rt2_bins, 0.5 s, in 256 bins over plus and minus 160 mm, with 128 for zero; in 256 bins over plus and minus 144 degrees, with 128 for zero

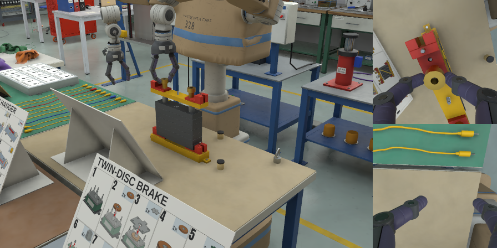R 303 -348 946, 0 0 -100, -100 0 0, 64, tips 0 -19 146, 0 62 147. L 388 86 1067, 0 0 -100, -94 33 0, 22, tips 0 19 146, 0 -20 146. Base. Camera 1327 1154 1510, -64 -65 -40, -71 70 -1

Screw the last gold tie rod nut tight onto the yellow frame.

0 128 128 128 128 128 128 125 128 128 128 128 128 128 128 128 128 128 128 81 240 128 128 128 128 128 128 128 128 128
